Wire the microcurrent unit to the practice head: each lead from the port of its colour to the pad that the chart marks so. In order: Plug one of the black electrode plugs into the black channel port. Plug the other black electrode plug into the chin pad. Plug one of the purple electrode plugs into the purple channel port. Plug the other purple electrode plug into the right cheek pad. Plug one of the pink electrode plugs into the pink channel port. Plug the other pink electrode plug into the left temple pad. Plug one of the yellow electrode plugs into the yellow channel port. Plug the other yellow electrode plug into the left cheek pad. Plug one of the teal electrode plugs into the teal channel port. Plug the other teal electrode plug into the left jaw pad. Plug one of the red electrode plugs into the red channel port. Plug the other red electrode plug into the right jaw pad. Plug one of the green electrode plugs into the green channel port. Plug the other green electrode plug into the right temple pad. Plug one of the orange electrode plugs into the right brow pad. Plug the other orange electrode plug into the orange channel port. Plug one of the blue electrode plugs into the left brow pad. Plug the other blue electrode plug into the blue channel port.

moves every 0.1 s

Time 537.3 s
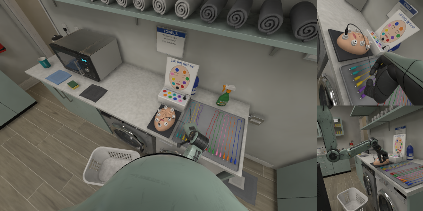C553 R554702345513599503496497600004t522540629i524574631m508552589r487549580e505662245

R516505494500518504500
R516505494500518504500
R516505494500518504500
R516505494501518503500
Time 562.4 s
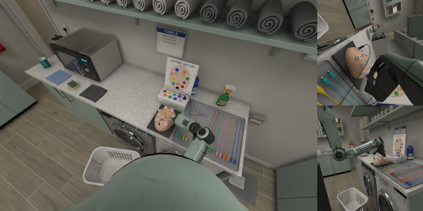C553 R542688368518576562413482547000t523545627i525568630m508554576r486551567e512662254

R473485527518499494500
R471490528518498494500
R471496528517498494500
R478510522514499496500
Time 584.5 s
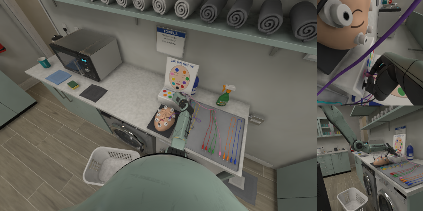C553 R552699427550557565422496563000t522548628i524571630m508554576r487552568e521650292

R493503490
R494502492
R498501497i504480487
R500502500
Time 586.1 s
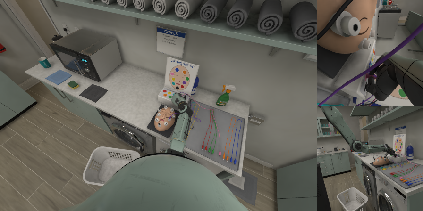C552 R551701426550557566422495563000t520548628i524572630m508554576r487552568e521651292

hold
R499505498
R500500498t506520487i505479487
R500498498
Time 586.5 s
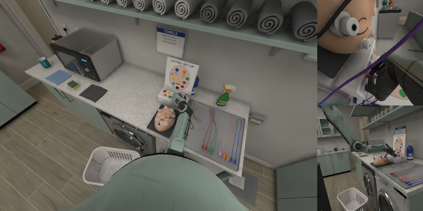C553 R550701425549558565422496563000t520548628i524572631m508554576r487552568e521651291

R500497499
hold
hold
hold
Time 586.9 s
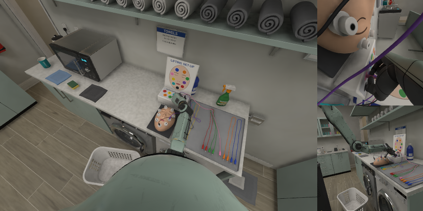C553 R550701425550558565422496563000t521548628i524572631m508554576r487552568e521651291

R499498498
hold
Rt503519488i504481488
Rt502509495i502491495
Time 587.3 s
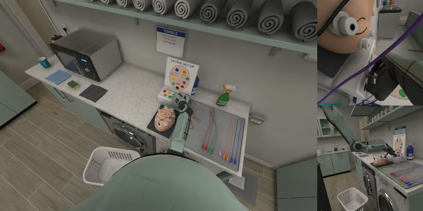C553 R550701425550557565422496563000t521548628i524572631m508554576r487552568e521651290

R500500498t500499500i500499500
R500501498i499500500
Rt500499500i499501500
R500491500t500499500
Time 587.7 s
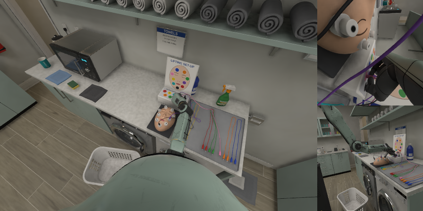C553 R550701425550557565422496563000t521547628i524573631m508554576r487552568e521651291

R500477500t500498500i500502499
R506470491499503503500t500497500i500503499
R513471478498508507500t501495500i500502500m500499504r500498504
R520479467498511510500t501495500i500499500m500498508r500497507
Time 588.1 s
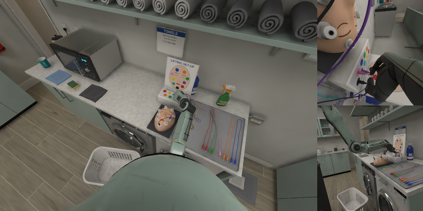C553 R553690420550561561426493567002t521544628i524576630m508554577r487551569e520653286

R525491459497513511500m500498509r500497508
R527500456496514512500i500498500m500500507r500499507
R528504456496514512500m500501505
R528505456496514512500m500500503r500500503
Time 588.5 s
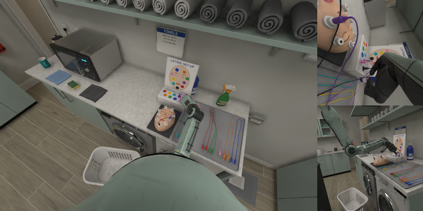C553 R564689401549573548443485581004t522540628i524574631m508552587r487548578e519657274

R527506455496514512500t500499501m500500502
R527506455497514512500
R528507455497514512500
R528508456496514512500m500500501
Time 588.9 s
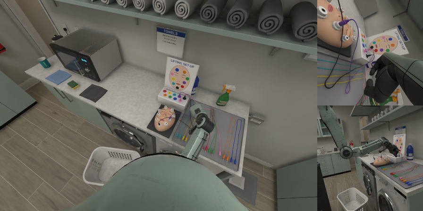C553 R576691380543583535464480591005t522539629i524574631m508552589r487548579e518660264

R528509456495514512500
R529509456496514512500
R529510455496514512500
R528510455496514512500
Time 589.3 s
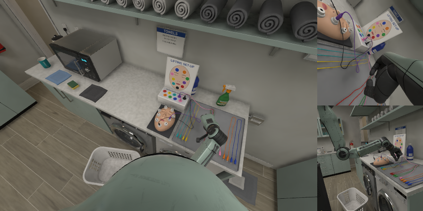C553 R588696360532592522487481597005t522539629i524574631m508552589r487548579e518661258

R528510456496514512500
R528511456496514512500
R529512456495514512500
R529512456495514512500
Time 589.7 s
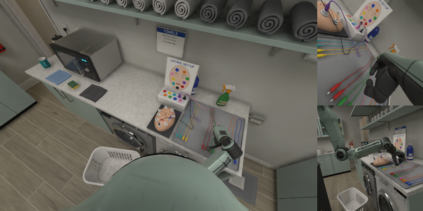C553 R600701340517598512511486598005t522539629i524574631m508552589r487548579e521661256

R529513456496514512500
R525516461496512511500
R520519469497510509500
R512514481498506505500
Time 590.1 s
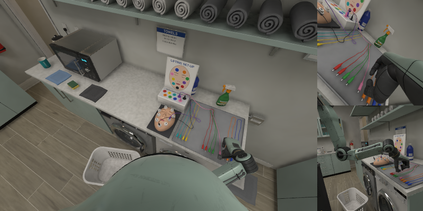C553 R610708323502600505531494595005t522539629i524574631m508552589r487548579e526660255

R504507493
hold
hold
hold
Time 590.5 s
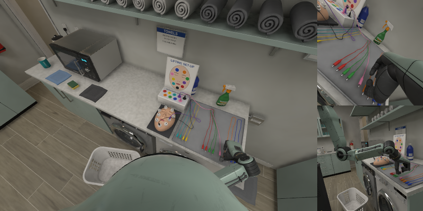C553 R611709321501600504532496595005t522539629i524574631m508552589r487548579e527660255

hold
R498509501500501500500t500498500i500502500
R496517503t500494500i499506500
R495519503t500492501i499507500
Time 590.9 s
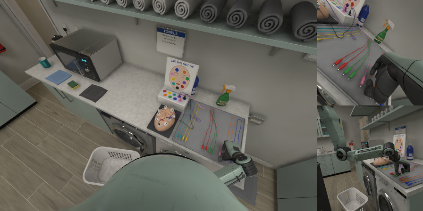C553 R610713321500600504533496594008t522537629i524576631m508552590r487548579e526660255

R497516503t500494500
R498514502
R499512500t500500499
R500509500
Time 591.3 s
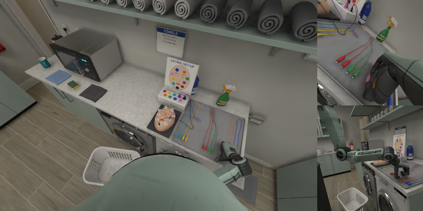C553 R609720322501600504533496594016t522531629i523581631m508552590r487548579e525660255

R500506500
hold
hold
hold
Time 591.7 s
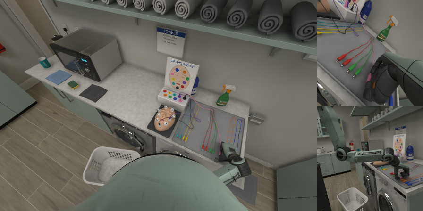C553 R610721322501600504533496594015t522532628i523581630m508552590r487548579e525660255

Rt500503501i500497500
Rt500504501i500495500
Ri501495500
Rt501498500i501495500
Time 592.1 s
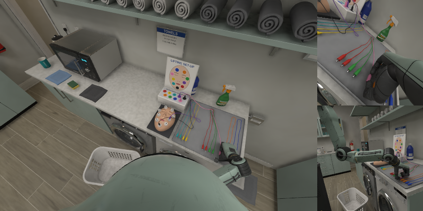C552 R610721322501600504533496594011t522534629i523577630m508552590r487548579e525660255

Ri501495500
Ri500495500
Ri500496501
Rt500501500i499500500
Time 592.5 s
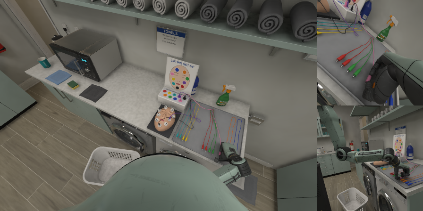C553 R610721322501600504533496594011t522532628i524572630m508552590r487548579e525660255

Rt500504499i500499499m500500497r500501497
Rt500505499i500498499m500499496r500500496
R500501501
R501500504m500500496r500500497
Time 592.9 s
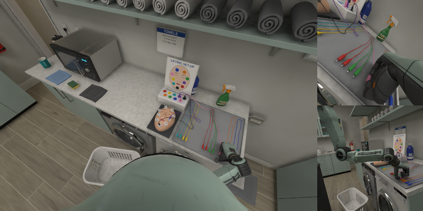C552 R610721322501600504533496594009t522534629i524574631m508551586r487548576e525660255

R503500508t500502498i501496498m500500496r500500497
R505500512m500500496r500500497
R506500514m500500496r500501497
R507500513m500500496r500501497
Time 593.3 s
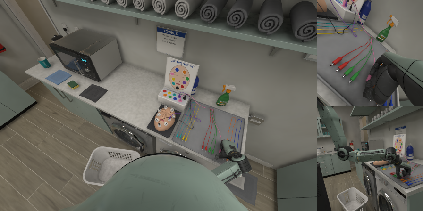C553 R611721327501600504533496594009t522534629i524574631m508552581r487549572e528659257

R508500510
R507500507m500501497r500501497
R505500504
R503501502
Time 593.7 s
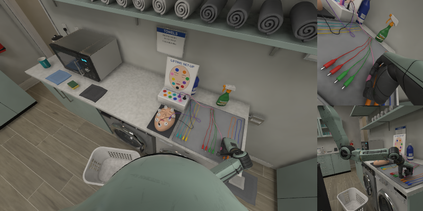C553 R614721330501600504533496594010t522534629i524574630m508553577r487550569e532658259

Rm500502499r500502499
hold
hold
hold
Rt500501499i500497499
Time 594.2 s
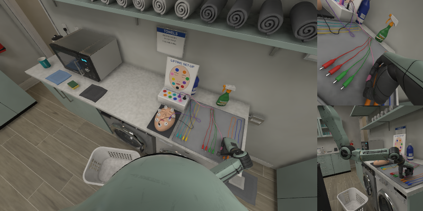C553 R615721330501600504533496594011t522534629i524574630m508554576r487552568e532658260

Ri500499500
Rt500499500i500501500
hold
Rt500498500i500502500
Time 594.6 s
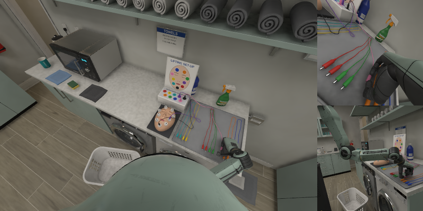C553 R615721330501600504533496594012t522534629i524574630m508554576r487552568e532658260

hold
Rt500496500i499504500
Rt500496500i499505500
Rt500496500
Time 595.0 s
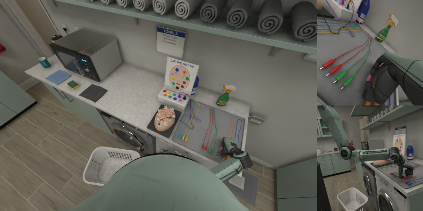C553 R615721330501600504533496594017t522530628i523578630m508554576r487552568e532658260

Rt500497501i500501501
Ri500499500
R500498500t500503500i500501500m500498514r500496512
R500496500i500499499m500498513
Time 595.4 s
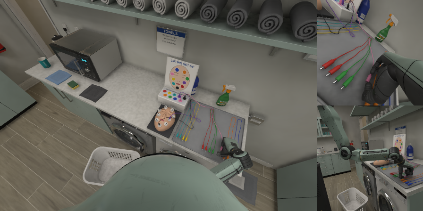C553 R615721330501600504533496594019t522528629i523579630m508553579r487551570e532658260

R500491500t500503500i500502500m500501508r500500508
R500488500m500500503r500500503
R500492500
hold
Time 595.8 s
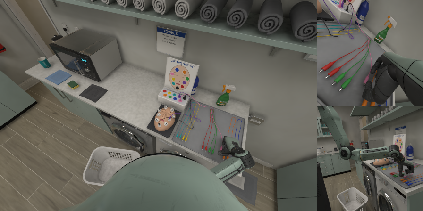C553 R615717330501600504533496594016t522531629i523581630m508552589r487549580e532658259

hold
R500497501500493499500t500502500i500499500
R500494501500485499500t500505500i500495501
R501494500500482499500
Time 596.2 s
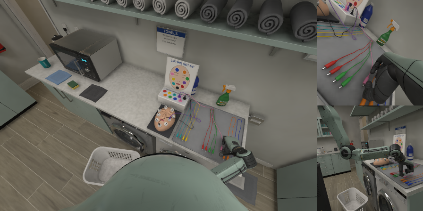C553 R615716330502600504522495597014t522533629i523580630m508552590r487548580e535657260

R501495500501482499500i501496500
R501494500501482498500t500502500
R500494501500482498500
R500494502500482499500t500499499i500497499
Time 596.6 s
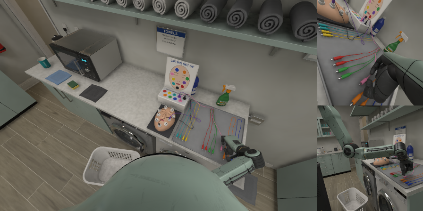C553 R615713331503600506494494600008t522537629i524576631m508552590r487548580e541654262

R500494501501482499500t501503497i501493497m500500497r500500497
R500494501501482499500t500501500i499500500m500501500r500500499
R501495501500482499500t500503499i500498499m500500499
R501494502500482499500t499499502i499504502m500500502r500500502
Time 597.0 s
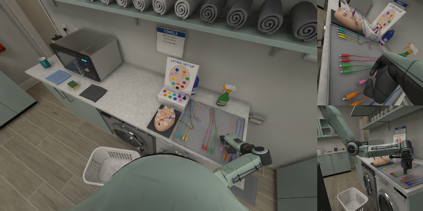C553 R615711331504600508466494594005t523538628i524573629m508553589r487548579e550650266

R500494502500483499500
R500495502501483499500
R501495503501482499500t500499500
R501495503500482498500
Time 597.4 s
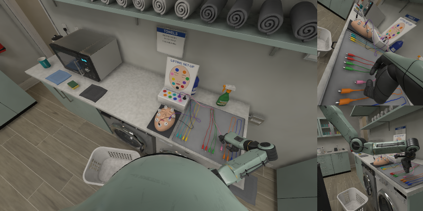C553 R615708332503599510442494581007t522538629i524575631m508552590r487548580e558645270

R501495503500482498500
R501496503500482499500
R502498504500483499500
R501503504500485499500
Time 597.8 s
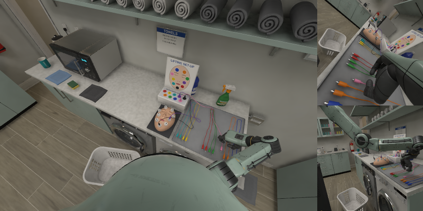C553 R616707334503599511422495562007t522537629i524575631m508552590r487548580e565638275

R501508503500487499500
R500507502500492499500
R500503501
hold
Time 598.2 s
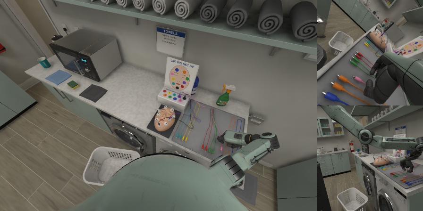C553 R616710335503599512414496551007t522537629i524575631m508552590r487548580e569633279

hold
R499511496500503500500
R497521493500506500500
R496523493500506500500
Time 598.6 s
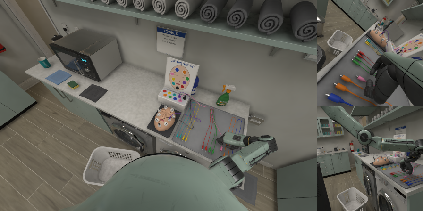C553 R615714333503599511417496555007t522537629i524575631m508552590r487548580e568635277

R497520494500505500500
R498517496
R499513499
R501508500
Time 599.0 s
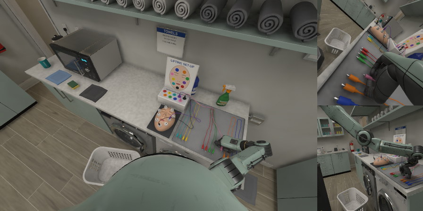C553 R615722332503599511419496559007t522537629i524575631m508552590r487548580e569635277

R500505500
R500503500
hold
hold
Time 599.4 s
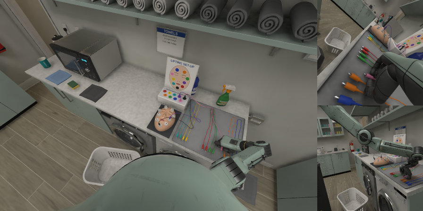C552 R615723332504599511419496559007t522538628i524575630m508552590r487548580e570634277

Rt500501500i500498500
Rt500504500i501495500
hold
Ri501496501
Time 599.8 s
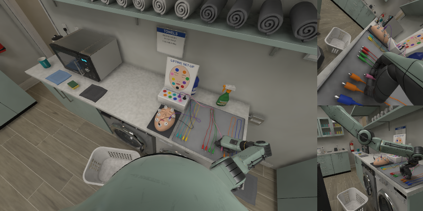C553 R615723332504599511419496559003t522540628i524571630m508552590r487548580e569634277

Rt500502501i500496501
Rt500502501i500496501
Rt500499500i500499500
Rt500503499i500497499m500500498r500500498
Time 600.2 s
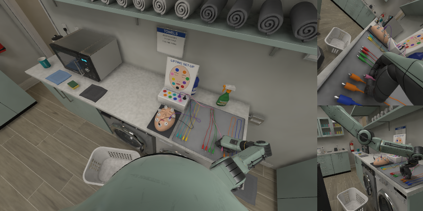C553 R615723332504599511419496559000t522541629i525568631m508552590r487548580e570634277

Rt501505498i501495498m500499496r500500496
R499499500
R499496500m500500496r500500496
R499492500m500500496r500500497
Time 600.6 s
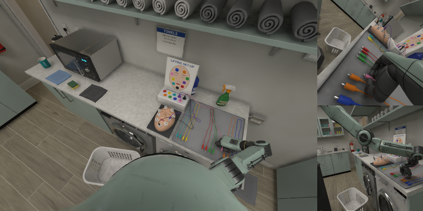C553 R615722332504599511419496559000t523542628i525568631m508552586r487548576e568635277

R499489499m500500496r500500497
R500489500m500500496r500501497
R500490500
R500494500m500500496r500501497
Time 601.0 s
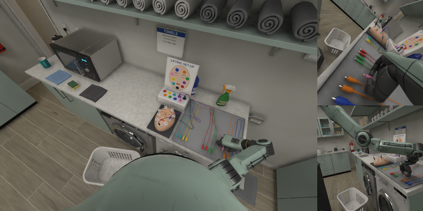C553 R615717332504599511419496559000t523542628i525568631m508552581r487549572e566637276

hold
Rm500501497r500501497
hold
R499498501501500500500t500506498i501494497m500502499r500501499
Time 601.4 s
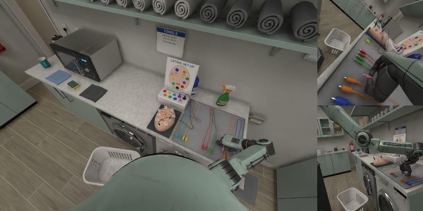C553 R615717332504599511419496559000t523542628i525568631m508553577r487550569e566637276

R494489504502499498500t501513494i502488493m500501501r500500501
R489479507502499497500t502520489i504481488
R482475511503498496500t502520489i504480487m499500500r500501500
R475475516504497496500i505479486m500500499r500501499
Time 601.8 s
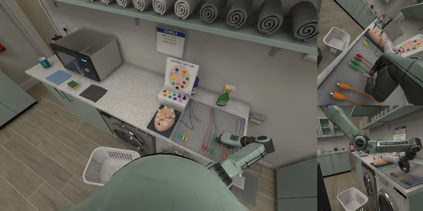C553 R610709335508599515418498557000t523544628i525567631m508554578r487551569e558643274

R469477519504497496500t503520489
R465478523505497495500m500500499r500500499
R462479526505497495500
R460480527505497495500
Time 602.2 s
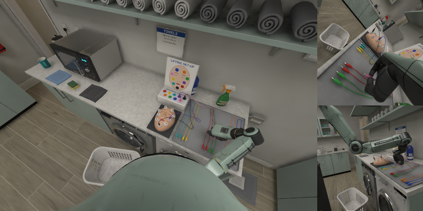C553 R596699345515596522415501553000t523544628i525567631m508554576r487551568e545651273

R459481527505497495500
R459483527506496495500
R460484528506496494500
R460486528505497495500
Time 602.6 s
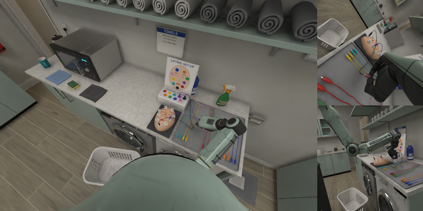C553 R578691358522593530413505549000t523544628i525567631m508554576r487551568e534655272

R459487528506497495500
R458488527506496495500
R458488527505496495500
R459489528505497495500
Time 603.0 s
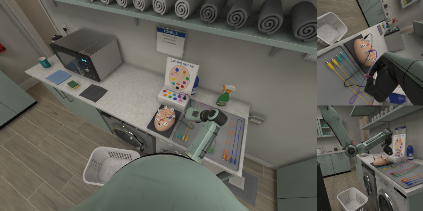C553 R560685370528588538411509545000t523544628i525567631m508554576r487551568e525657273

R459490529506497494500
R458491528506496494500
R458493528506496495500
R458494528506496495500
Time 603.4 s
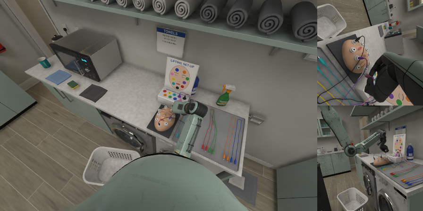C553 R541681383534582547410514542000t523544628i525567631m508554576r487551568e518657275

R458495528506496494500
R458497529506497494500
R458499529505497495500
R458502528505496495500
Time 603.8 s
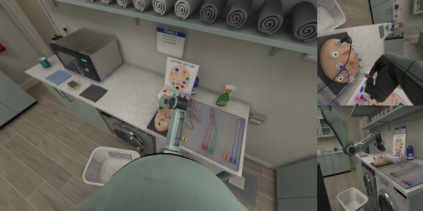C553 R523679397539574554410519539000t523544628i525567631m508554576r487551568e513657278

R459507528506496494500
R461515527506496494500
R466523523505496495500
R480532512505497496500
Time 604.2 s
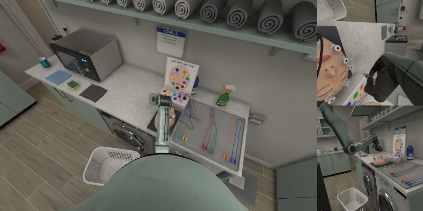C553 R505685408542566562410524535000t523544628i525567631m508554576r487551568e507656282

R495535503504498497500
R501524498502498498500
R502509498
hold
